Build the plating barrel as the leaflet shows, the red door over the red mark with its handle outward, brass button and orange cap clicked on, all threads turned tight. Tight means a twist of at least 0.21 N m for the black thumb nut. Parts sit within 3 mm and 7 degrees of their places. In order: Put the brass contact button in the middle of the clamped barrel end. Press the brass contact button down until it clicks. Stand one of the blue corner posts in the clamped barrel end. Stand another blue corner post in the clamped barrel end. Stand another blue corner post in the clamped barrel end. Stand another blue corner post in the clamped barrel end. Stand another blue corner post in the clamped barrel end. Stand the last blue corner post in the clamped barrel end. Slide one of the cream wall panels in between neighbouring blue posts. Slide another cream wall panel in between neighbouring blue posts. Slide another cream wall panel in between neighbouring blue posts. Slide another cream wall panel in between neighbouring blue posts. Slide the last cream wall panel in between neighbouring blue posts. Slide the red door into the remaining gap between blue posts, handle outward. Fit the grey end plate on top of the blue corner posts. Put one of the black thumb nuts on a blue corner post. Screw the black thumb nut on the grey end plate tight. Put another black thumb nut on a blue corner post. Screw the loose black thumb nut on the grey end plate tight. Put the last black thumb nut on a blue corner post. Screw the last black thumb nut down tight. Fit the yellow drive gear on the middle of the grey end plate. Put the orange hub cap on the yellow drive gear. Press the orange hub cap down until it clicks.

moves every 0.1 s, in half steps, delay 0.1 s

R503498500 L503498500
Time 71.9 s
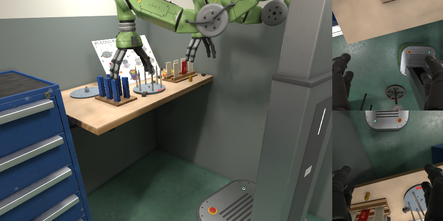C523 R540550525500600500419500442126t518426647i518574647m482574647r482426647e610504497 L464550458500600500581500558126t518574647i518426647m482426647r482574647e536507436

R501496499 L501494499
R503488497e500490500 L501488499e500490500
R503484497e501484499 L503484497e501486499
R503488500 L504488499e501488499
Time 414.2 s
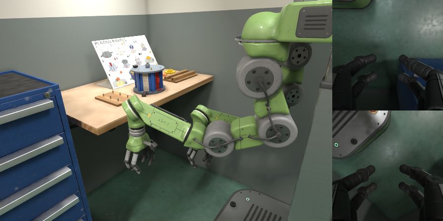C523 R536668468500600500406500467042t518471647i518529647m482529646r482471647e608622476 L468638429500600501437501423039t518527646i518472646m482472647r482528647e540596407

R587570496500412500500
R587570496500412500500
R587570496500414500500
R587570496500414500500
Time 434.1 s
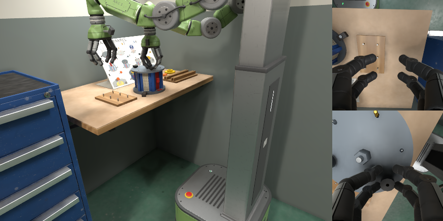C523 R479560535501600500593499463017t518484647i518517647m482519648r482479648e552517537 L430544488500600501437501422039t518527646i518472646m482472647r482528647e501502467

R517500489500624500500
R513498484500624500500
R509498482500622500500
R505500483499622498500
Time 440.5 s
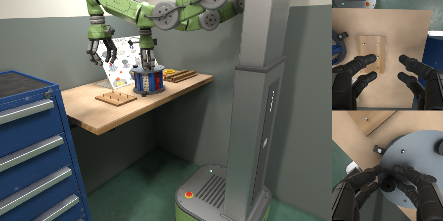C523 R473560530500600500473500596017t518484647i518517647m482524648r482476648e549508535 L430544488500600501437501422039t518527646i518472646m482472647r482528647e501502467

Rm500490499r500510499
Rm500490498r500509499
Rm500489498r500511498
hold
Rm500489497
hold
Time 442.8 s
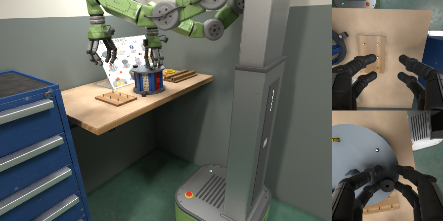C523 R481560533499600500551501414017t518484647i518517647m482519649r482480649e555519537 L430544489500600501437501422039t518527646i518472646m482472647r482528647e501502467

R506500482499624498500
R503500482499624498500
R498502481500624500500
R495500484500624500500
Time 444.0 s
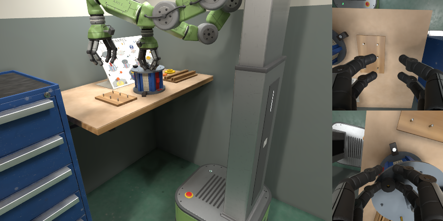C523 R475560527500600500413500550017t518484647i518517647m482520649r482481649e548523534 L430544488500600501437501422039t518527646i518472646m482472647r482528647e501502467

R498500504498540501500
hold
R503500500501502502500
hold
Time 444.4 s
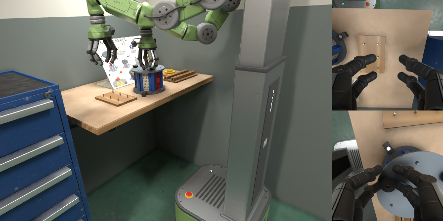C523 R474560528500600500429500570017t518484647i518517647m482521649r482481649e546523534 L430544489500600501437501422039t518527646i518472646m482472647r482528647e501502467

hold
Rm500508500r500491500
Rm500509500
hold
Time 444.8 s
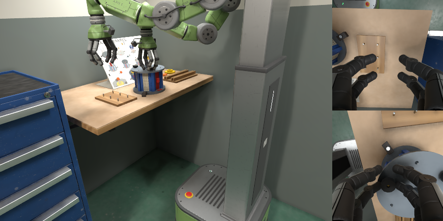C523 R474561528500600501429500570017t518484647i518517647m482523649r482479649e547523534 L430544488500600501437501422039t518527646i518472646m482472647r482528647e501502467

Rm500507499r500492499
Rm500502499r500496499
Rm500500498r500498498
hold
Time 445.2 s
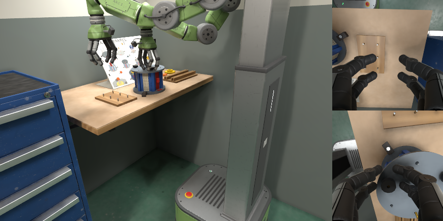C523 R474561528500600500429499570017t518484647i518517647m482529648r482471648e547524534 L430544488500600501437501422039t518527646i518472646m482472647r482528647e501502467

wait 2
R506492498500476500500
R509488495500446500500
R515490493500414500500
R519496495500392500500
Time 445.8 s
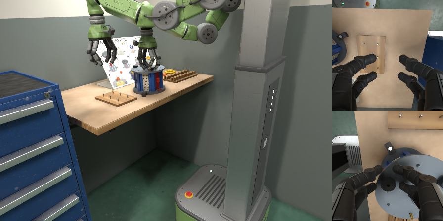C523 R475560527500600500417500557017t518484647i518517647m482529647r482471647e547523534 L430544488500600501437501422039t518527646i518472646m482472647r482528647e501502467

R522498498500380500500
R521500501500376500500
R519498505500376500500
R519498508502376499500
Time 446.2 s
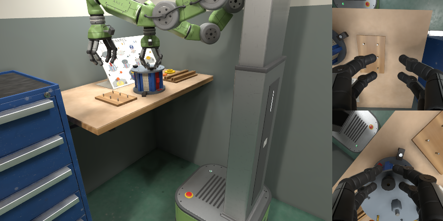C523 R478559527499600500402499479017t518484647i518517647m482529647r482471647e551523534 L430544488500600501437501422039t518527646i518472646m482472647r482528647e501502467

R517500512502376499500
R514500514500376500500
R509500518500376500500
R506498521500376500500
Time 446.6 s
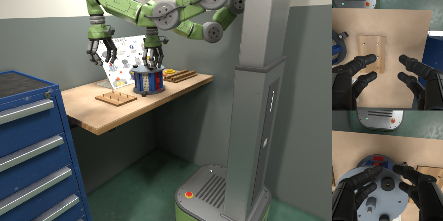C523 R481559529500600500455500411017t518484647i518517647m482529647r482471647e554522535 L430544488500600501437501422039t518527646i518472646m482472647r482528647e501502467

R502498519500376500500
R498498517500376500500
R493500516501376502500
R491500515501376502500
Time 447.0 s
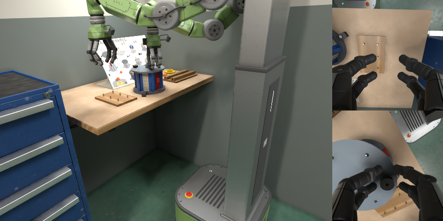C523 R481559533500600499541499409017t518484647i518517647m482529647r482471647e555519537 L430544489500600501437501422039t518527646i518472646m482472647r482528647e501502467

R489498512501376502500
R486498508501376502500
R485498504501376502500
R484498500500376500500
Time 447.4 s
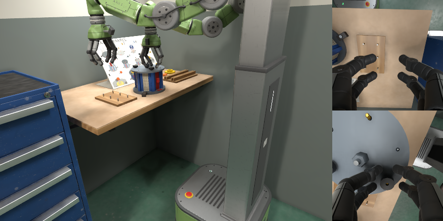C523 R478559535500600500597500474017t518484647i518517647m482529647r482471647e553516537 L430544488500600501437501422039t518527646i518472646m482472647r482528647e501502467

R485498497500376500500
R487498493501378502500
R488500489501378502500
R492500486500376500500
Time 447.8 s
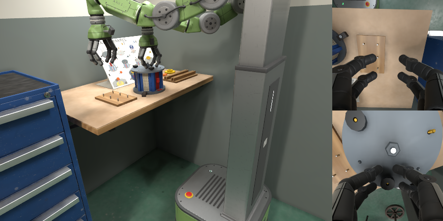C523 R475559535500600500581500558017t518484647i518517647m482529647r482471647e550511537 L430544488500600501437501422039t518527646i518472646m482472647r482528647e501502467

R495500484498376501500
R499502483498380501500
R503504485500400500500
R504504489501428502500
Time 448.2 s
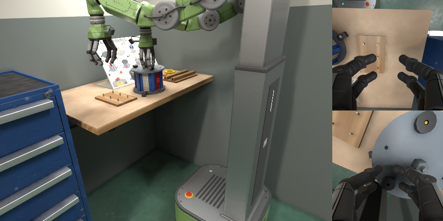C523 R473560531500600500507500600017t518484647i518517647m482529647r482471647e549508536 L430544488500600501437501422039t518527646i518472646m482472647r482528647e501502467

R503502495500462500500
R503500497498486501500
hold
hold
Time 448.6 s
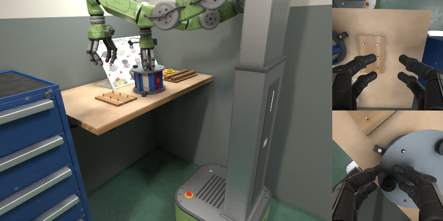C523 R473560530500600500473500596017t518484647i518517647m482529647r482471647e549507535 L430544488500600501437501422039t518527646i518472646m482472647r482528647e501502467

Rm500491500r500509500e497484500
Rm500493501r500507501
Rm500493501r500507501
R503498500m500492500r500508500
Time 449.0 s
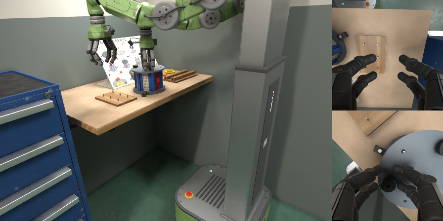C523 R473560530500600500473500596017t518484647i518517647m482524647r482476647e550506535 L430544488500600501437501422039t518527646i518472646m482472647r482528647e501502467

Rm500491499r500509499
Rm500491499r500509499
Rm500490499r500510499
Rr500510498
Rm500490498
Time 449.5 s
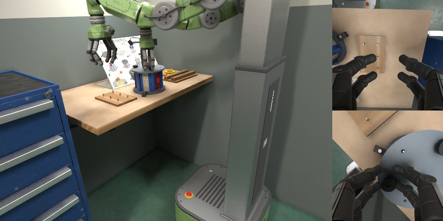C523 R473560530499600500473500596017t518484647i518517647m482521649r482480649e550506535 L430544488500600501437501422039t518527646i518472646m482472647r482528647e501502467

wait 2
R503500503500524500500
R502500509500554500500
R503500513500586500500
R507500518500608500500
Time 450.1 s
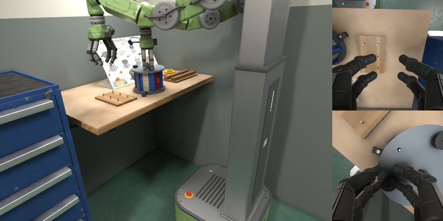C523 R473560531500600500491500600017t518484647i518517647m482521649r482481649e550507536 L430544488500600501437501422039t518527646i518472646m482472647r482528647e501502467

R509500518500620500500
R514500517500624500500
R517500515500624500500
R519500511500624500500
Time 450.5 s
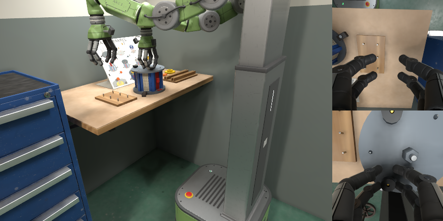C523 R474560534500600500566500575017t518484647i518517647m482520649r482480649e550510537 L430544488500600501437501422039t518527646i518472646m482472647r482528647e501502467

R521500507500624500500
R522500502500624500500
R522500498500624500500
R522500495500624500500
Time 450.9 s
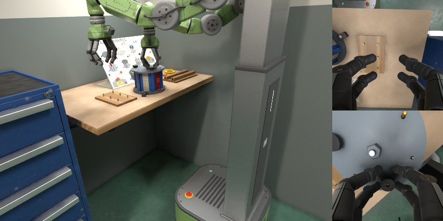C523 R477560535499600500600501496017t518484647i518517647m482520649r482480649e553514537 L430544488500600501437501422039t518527646i518472646m482472647r482528647e501502467

R519500492499622498500
R518502488499622498500
R513502484500624500500
R512500483500624500500
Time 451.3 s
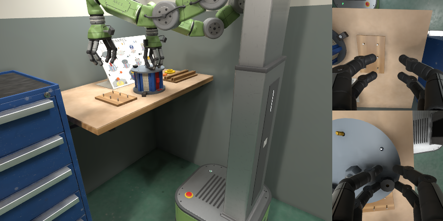C523 R481560534499600500560500420017t518484647i518517647m482519649r482479649e556518537 L430544488500600501437501422039t518527646i518472646m482472647r482528647e501502467

R506500482499624498500
R502500480499624498500
R498500481499624498500
R495500484500622500500
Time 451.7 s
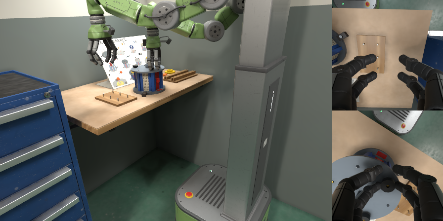C523 R481560530500600500476500403017t518484647i518517647m482520649r482480649e555521536 L430544488500600501437501422039t518527646i518472646m482472647r482528647e501502467

R490500488500624500500
R488500489498624501500
R487500493498624501500
R485500497498624501500
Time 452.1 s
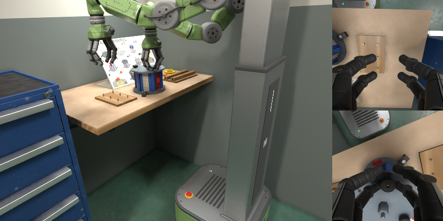C523 R479561527500600500410500457017t518484647i518517647m482520649r482481649e552523535 L430544488500600501437501422039t518527646i518472646m482472647r482528647e501502467

R486500501500624500500
R485500504500620500500
R489500506498600501500
R495500507498572501500
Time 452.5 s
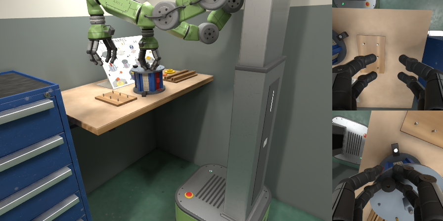C523 R475561527500600501409500542017t518484647i518517647m482521649r482481649e548523534 L430544488500600501437501422039t518527646i518472646m482472647r482528647e501502467

R498498504498540501500
hold
hold
hold
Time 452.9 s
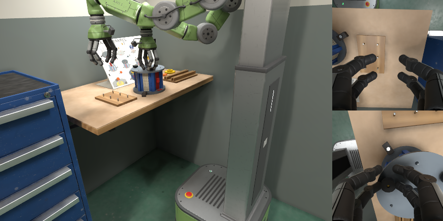C523 R474561528500600500429500570017t518484647i518517647m482521649r482481649e547523534 L430544489500600501437501422039t518527646i518472646m482472647r482528647e501502467

R503500500m500509500r500491500
Rr500492500
hold
Rm500506499r500492499
Rm500502498r500496499
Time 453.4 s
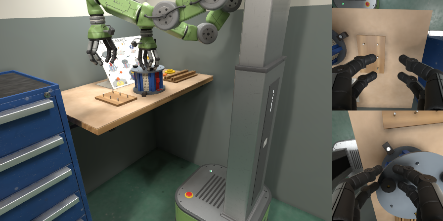C523 R474561528500600500429500570017t518484647i518517647m482528649r482474649e547523534 L430544488500600501437501422039t518527646i518472646m482472647r482528647e501502467

Rm500500498r500497498
hold
Rr500500499
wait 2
R506492498500476500500
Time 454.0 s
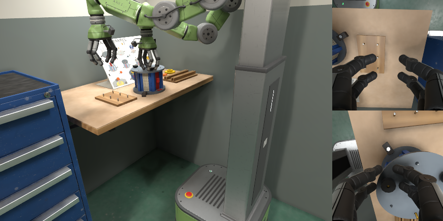C523 R474561528500600500429500570017t518484647i518517647m482529647r482471647e547523534 L430544488500600501437501422039t518527646i518472646m482472647r482528647e501502467

R509488495500446500500
R516490495500414500500
R521496494500392500500
R522500498500380500500
